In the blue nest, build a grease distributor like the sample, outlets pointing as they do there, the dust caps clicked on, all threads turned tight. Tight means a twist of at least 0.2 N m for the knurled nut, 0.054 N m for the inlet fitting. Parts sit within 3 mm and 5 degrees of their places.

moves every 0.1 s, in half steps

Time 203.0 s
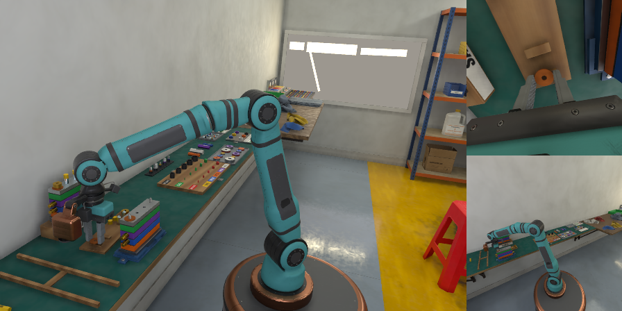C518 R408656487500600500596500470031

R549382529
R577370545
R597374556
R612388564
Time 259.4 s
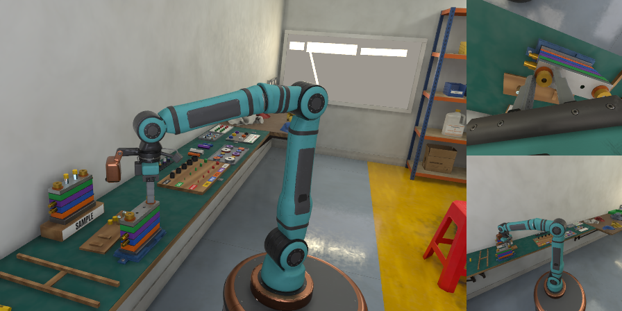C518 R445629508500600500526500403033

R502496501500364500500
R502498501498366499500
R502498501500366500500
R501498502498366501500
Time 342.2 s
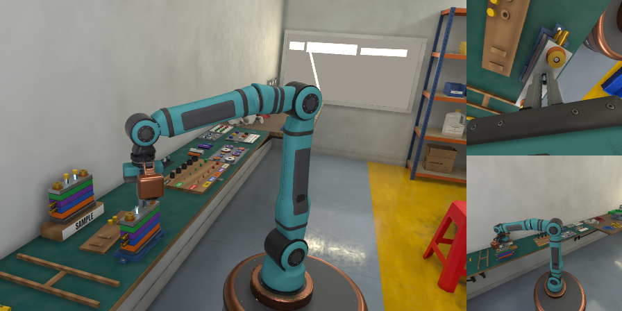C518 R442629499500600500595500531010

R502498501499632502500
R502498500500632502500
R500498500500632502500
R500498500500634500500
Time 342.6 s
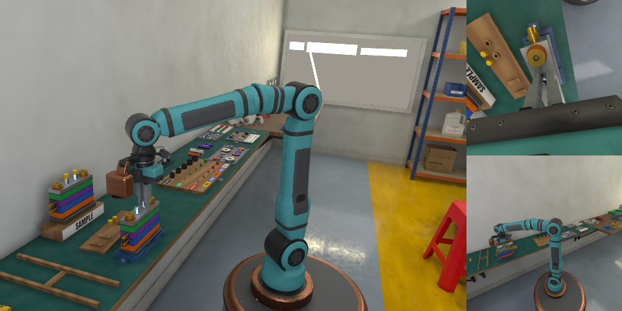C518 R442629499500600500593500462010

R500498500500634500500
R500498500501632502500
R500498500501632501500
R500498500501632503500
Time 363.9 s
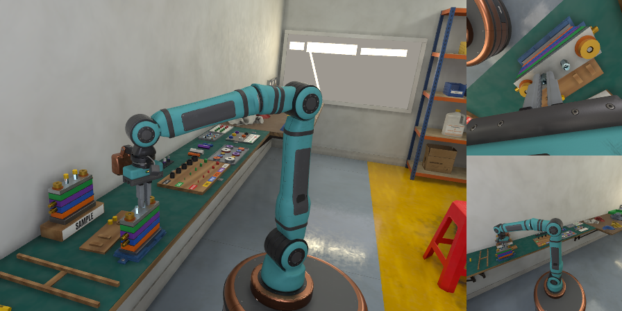C518 R442629499500600500426500433010

R501498501500632500500
R500498503500632500500
R501498503500632500500
R500498502500632500500
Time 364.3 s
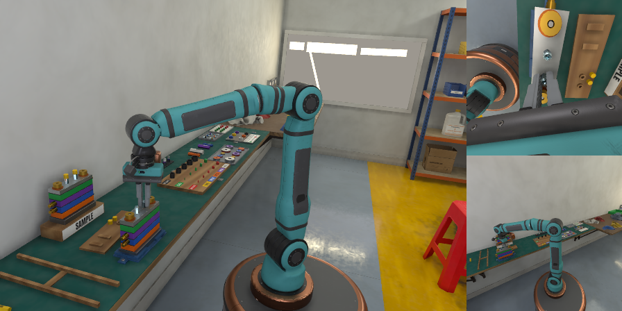C518 R442630499500600500400500496010

R500498502500632500500
R500498502500626500500
R501498502500588500500
R501498502500546500500
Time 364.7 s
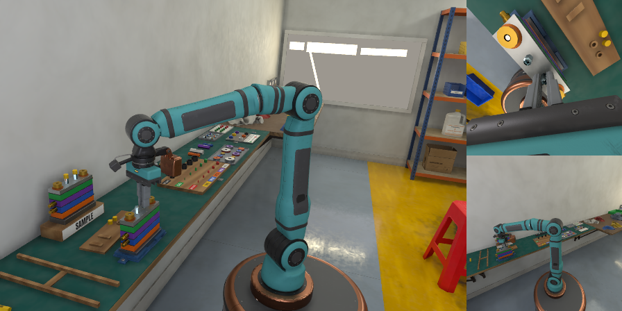C518 R442630499500600500426500567010

hold
hold
hold
R501498501500498500510
R501498501500498500508
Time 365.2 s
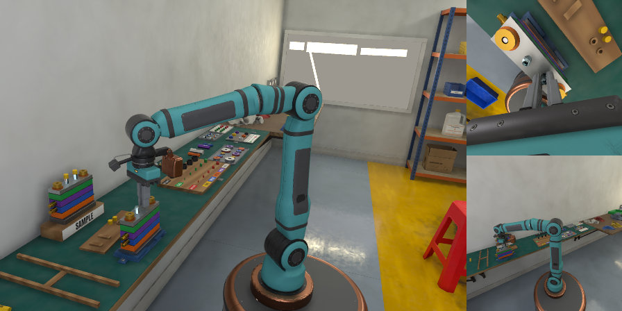C518 R442630499500600500428500569010

hold
hold
R501498501500492500500
R501498501500456500500
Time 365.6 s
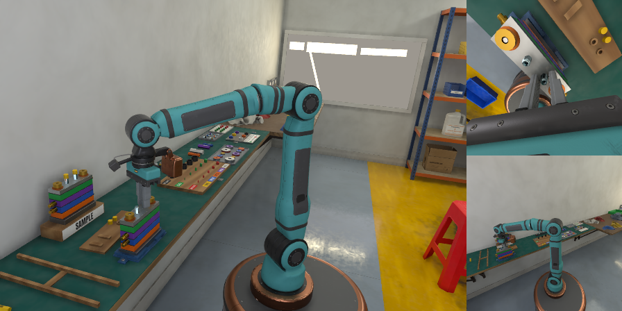C518 R442630499500600500427500569018

R501498501500412500500
R501498502500380500500
R503498501500368500500
R503498501500366500500
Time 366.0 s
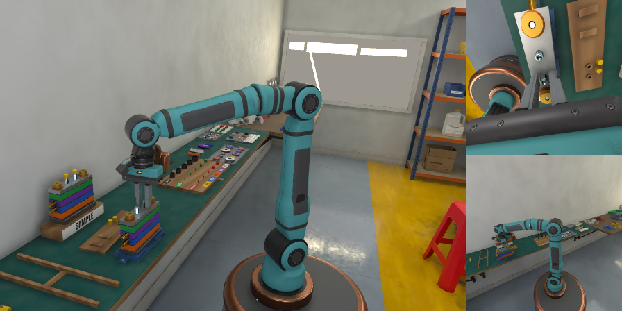C518 R442630499500600500401500514018

R502496502500366500500
R502496502500366502500
R501498502499366502500
R502498501499366502500
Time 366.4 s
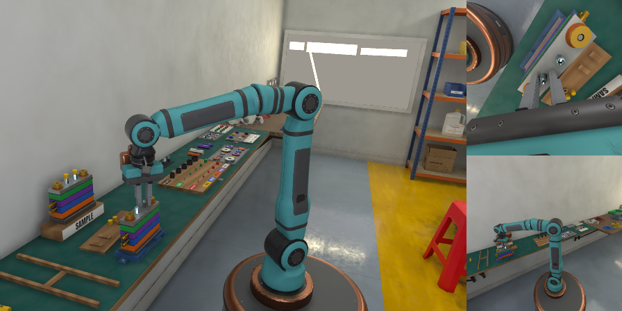C518 R442630499500600500422500437018

R502498501500372500500
R501498502500404500500
R503498501500442500482
hold
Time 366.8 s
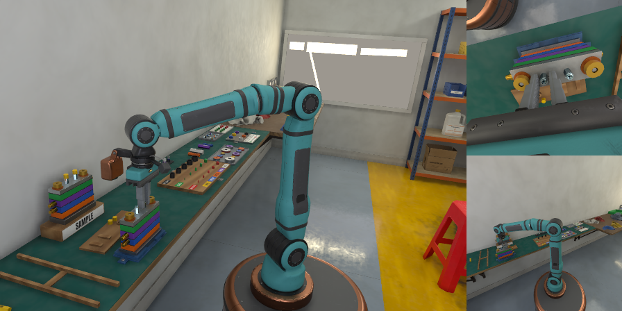C518 R442630499500600500474500404018

R502496501
hold
R502496501498508500500
R502496501498544500500
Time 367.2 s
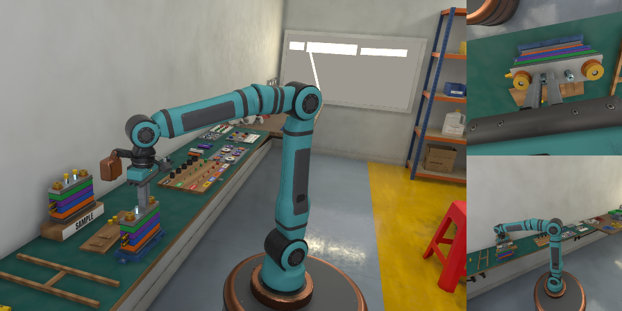C518 R442630499500600500476500403010

R502496501500586500500
R503496501500618500500
R503496501500628500500
R501496502500630500500
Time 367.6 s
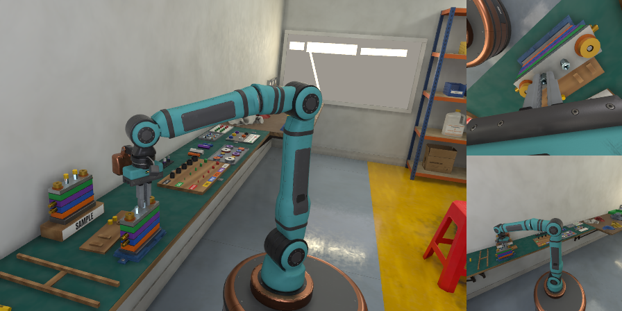C518 R442630499500600500432500426010

R501496501500630500500
R502496501500632500500
R502496501500632500500
R502496500500632500500
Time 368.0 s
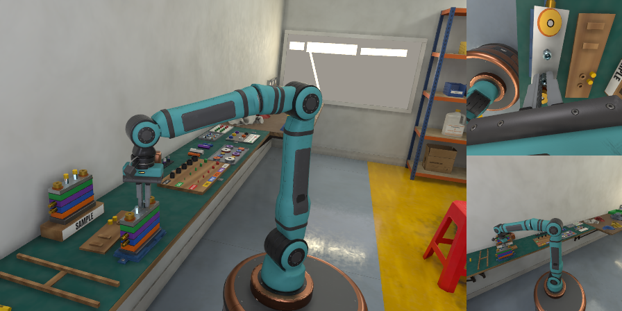C518 R442630499500600500400500507010

R500496500500624500500
R500496500500586500500
R501496502500546500500
hold
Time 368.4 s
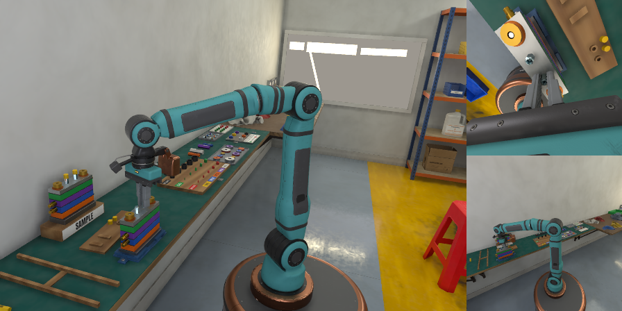C518 R442630499500600500420500560011

hold
hold
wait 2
R501496502500500500510
R501496502500500500507
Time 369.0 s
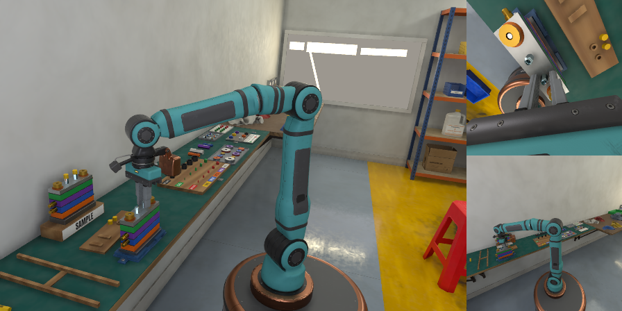C518 R442630499500600500421500561019

hold
hold
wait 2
R501478502
R498462507500496500500
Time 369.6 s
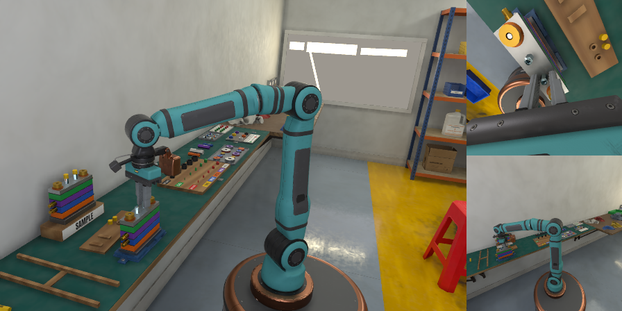C518 R442629499500600500421500561018

R467460530498480501500
R433480558500458500500
R403512581500436500500
R392538592500422500500
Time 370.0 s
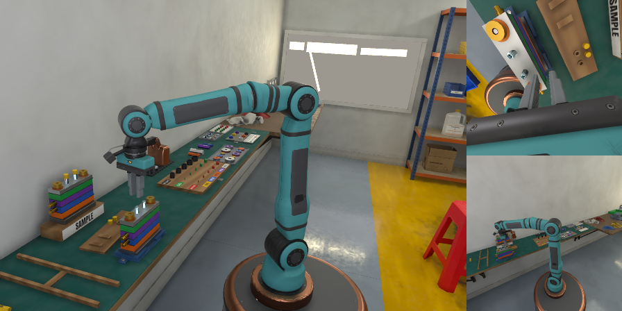C518 R433625506500600500410500543018

R394558593500414500500
R401572588500414500500
R420584570500424502500
R443588551500440502500
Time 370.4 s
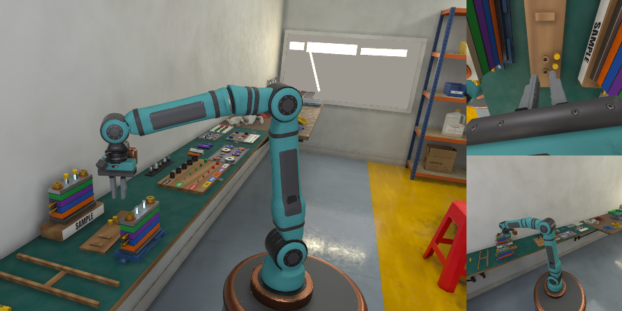C518 R415637521501600499400501494018

R468574528500462502500
R488556512
R497530504502496502500
hold
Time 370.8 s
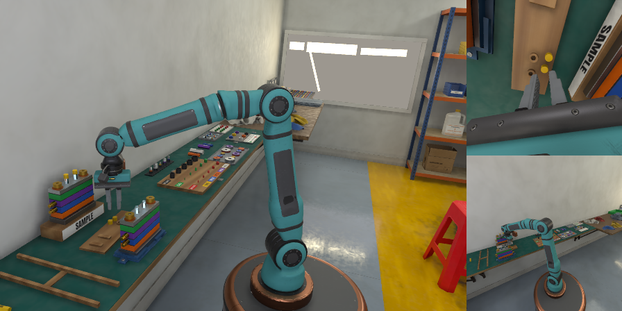C518 R411648525501600500403501478018

R502502500
hold
hold
R502508500
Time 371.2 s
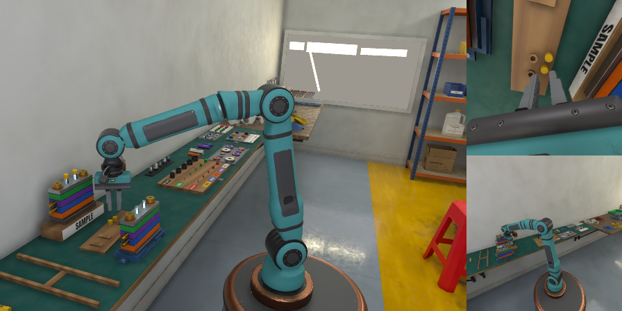C518 R411649525500600500402500478018

R502522500
R502536500
R500542500
R500536500
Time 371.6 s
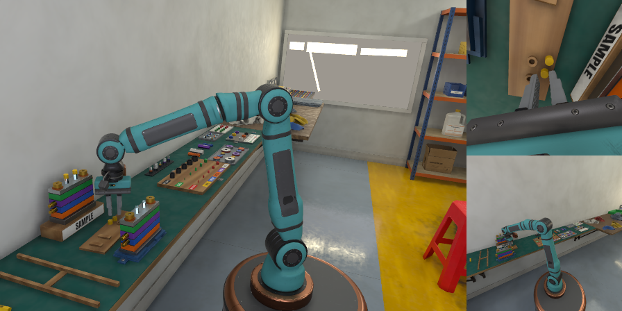C518 R411654525500600500402500478018

R502528500
R502514500
R502504500
hold
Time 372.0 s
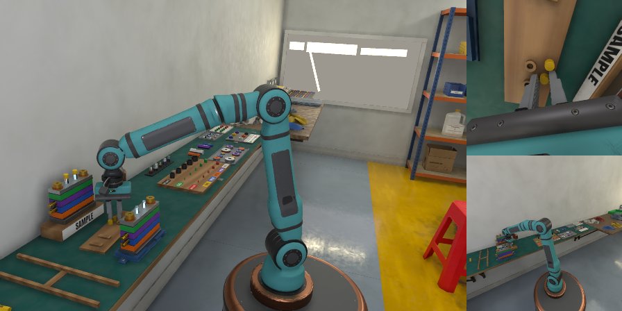C518 R411658525500600500402500478018

R502498500500500500482
hold
hold
hold
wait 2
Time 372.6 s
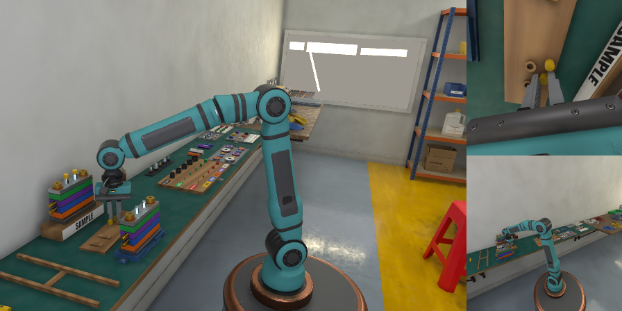C518 R411658525500600500402500478014

R502480500
R504460499
R513426489
R525404471
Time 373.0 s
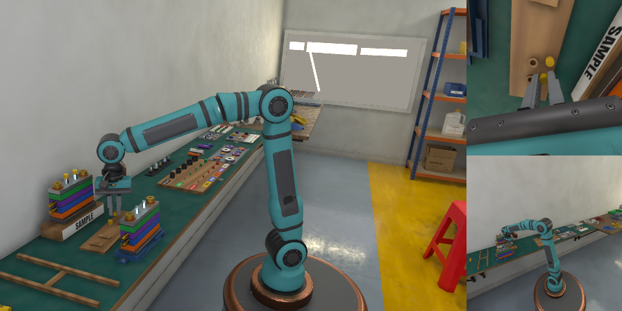C518 R411653524500600500402500478014

R542392448
R559394429
R570402417
R575410410
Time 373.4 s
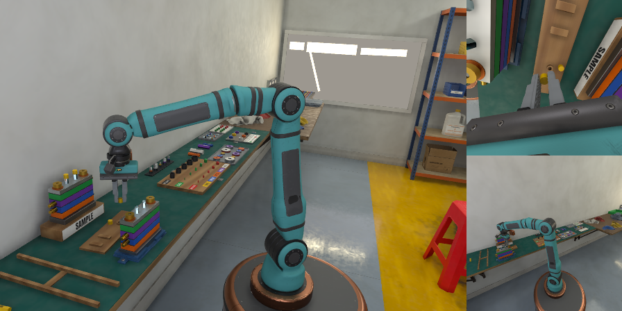C518 R420635513500600501402500478014

R578420407
R579426405
R573438414
R562454426
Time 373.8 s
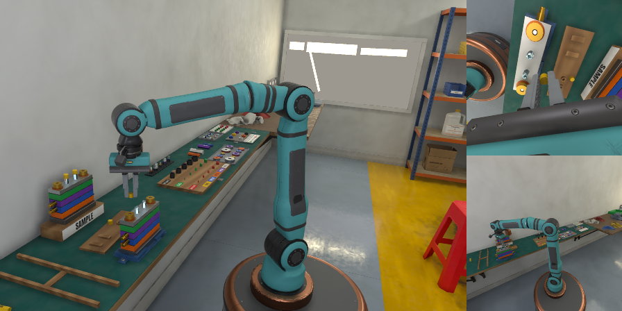C518 R435621495500600501402500478014

R545476447
R530494466
R516502485
R507502495
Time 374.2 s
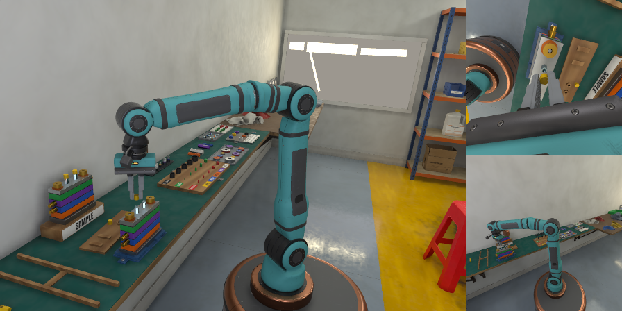C518 R439619489500600500402500478014

hold
hold
R502510502
R502522500
R502530500
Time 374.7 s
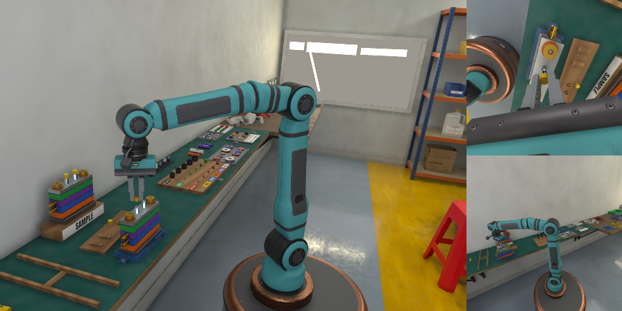C518 R439621489500600500402500478014

R502528500
R502524502
R502520502
R502518502
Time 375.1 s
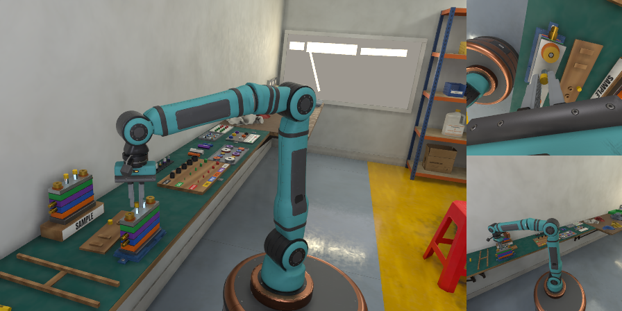C518 R439625489500600500402500478014

R502522500
R502524500
hold
hold
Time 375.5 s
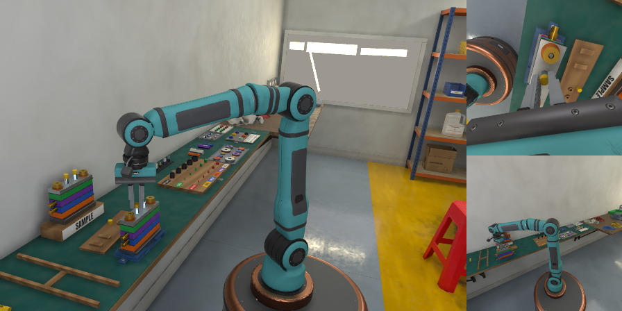C518 R439627489500600500402500478014

hold
R502510500
R502506500
hold
hold
R502500500
R502496500
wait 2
R502494500500500502512
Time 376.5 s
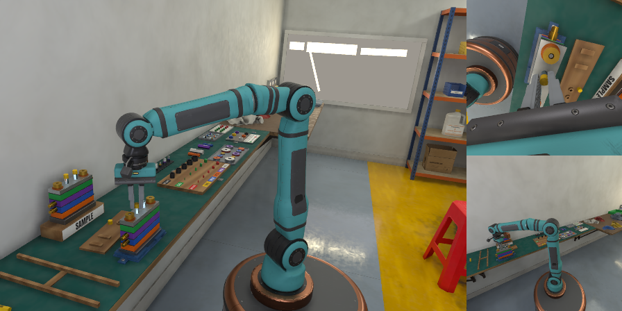C518 R439627489500600500402500478014

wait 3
R502498502
hold
hold
R499478504
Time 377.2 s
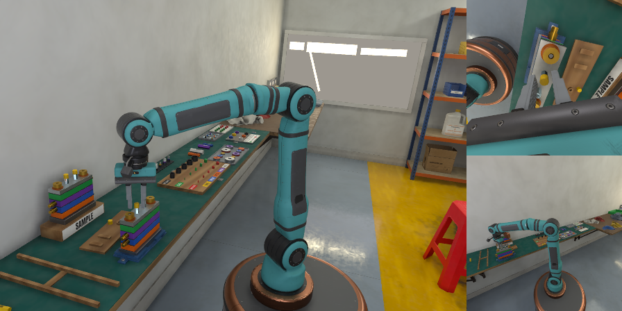C518 R439626489500600500402500478026

R493464511500502500500
R465468539500506500500
R431494571500512500500
R404526596500520500500
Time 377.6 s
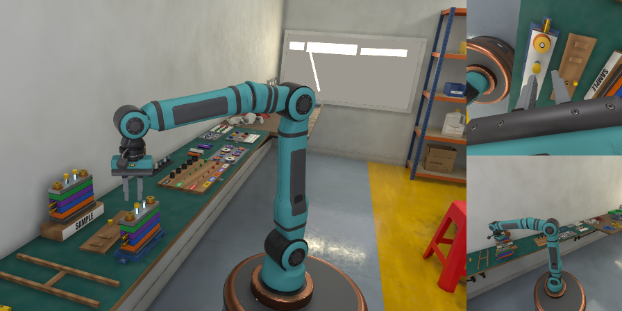C518 R436622492500600500402500480026

R394548604500524500493
R399566601500526500500
R406578595500524500500
R425588576500522500500
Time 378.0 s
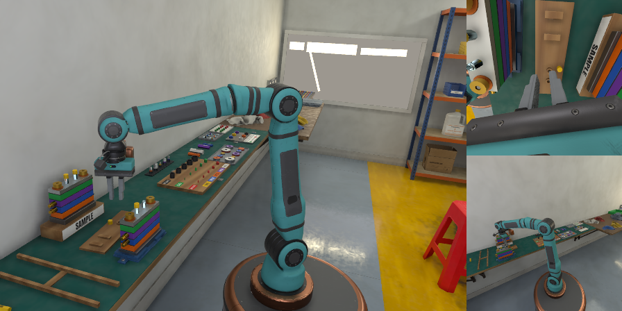C518 R418631509500600500400500494019

R445590556500518502500
R472576530
R488558514
R498532504
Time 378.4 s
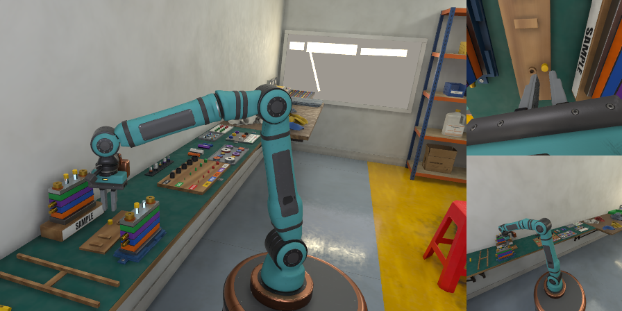C518 R409647518500600499400500503019

hold
hold
hold
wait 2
R502508500
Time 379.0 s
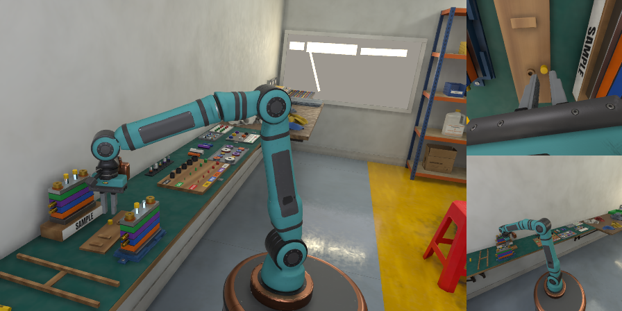C518 R409649519500600500400500503019

R502522500
R502536502
R502542502
R502536502
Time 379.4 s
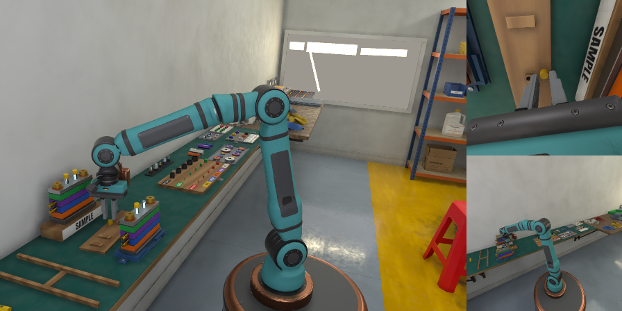C518 R409655519500600500400500503019

R502528500
R502514500
hold
hold
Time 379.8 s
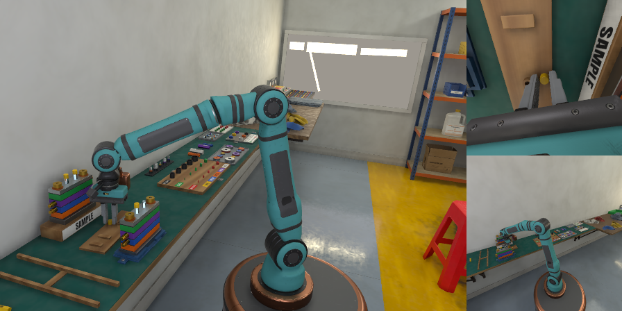C518 R409658519500600500400500503019

R502498502500500500481
hold
hold
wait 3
R502476500
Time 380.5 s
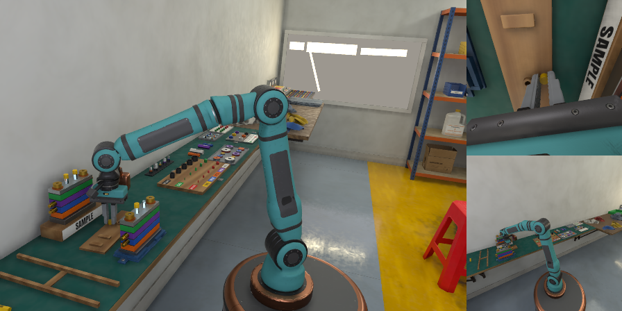C518 R409658519500600500400500503014

R504452498
R520414489
R541390477
R569378462
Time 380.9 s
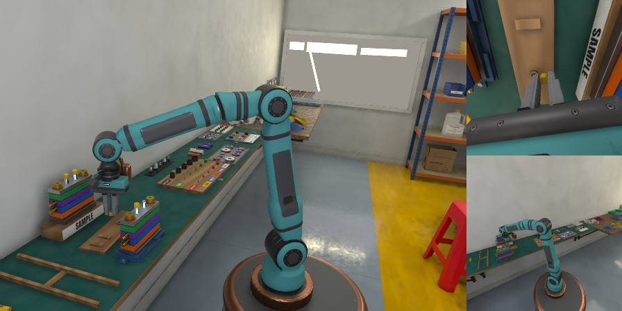C518 R411647517500600500400500504014

R588380449500500500500
R604392440
R610402436
R606416440
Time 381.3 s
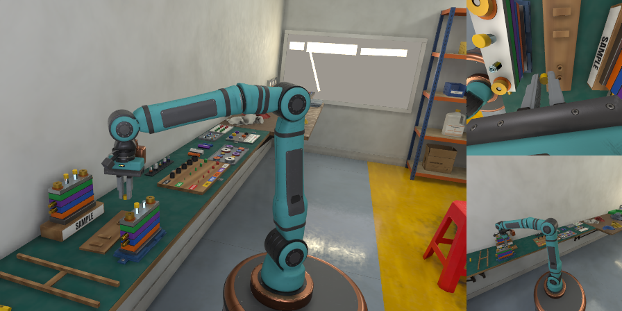C518 R428627507499600500400499504014

R594434446
R569462461
R545486474
R524500487
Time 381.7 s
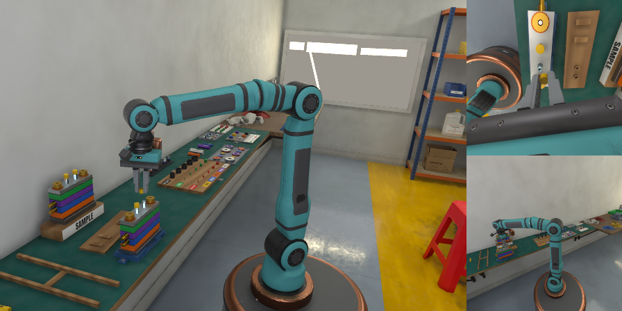C518 R441619500499600500400499504014

hold
hold
hold
hold
R502510502
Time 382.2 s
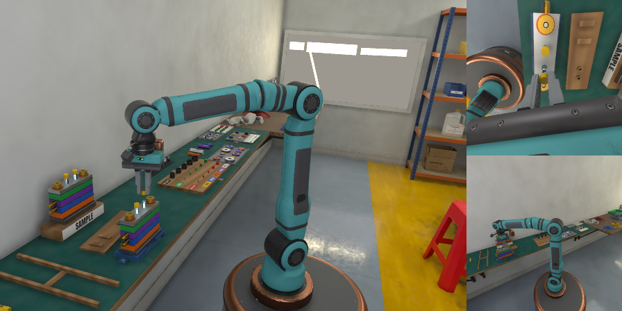C518 R442619499500600500400500504014

R502522502
R502530502
R500528502
R502524502
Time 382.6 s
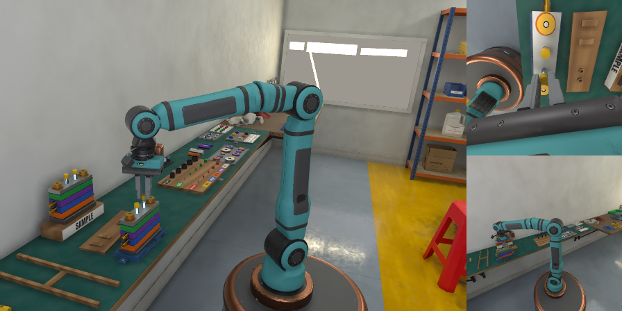C518 R442624499500600500400500504014

R502520502
R502518500
R502520500
hold
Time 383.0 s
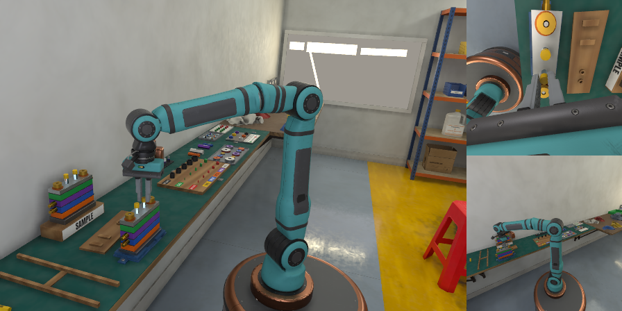C518 R442626499499600500400499504014

hold
hold
R502506502
R502496502
R502494502
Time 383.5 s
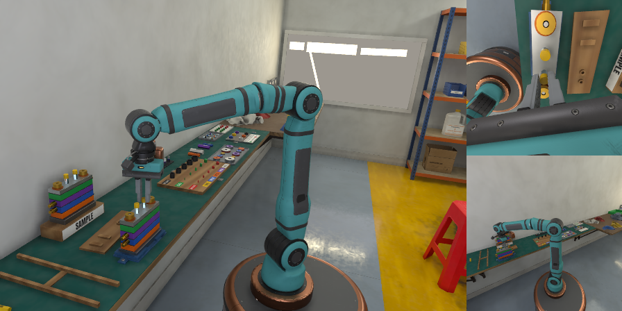C518 R442626499500600500400500504014

hold
hold
R502494500500500500512
hold
hold
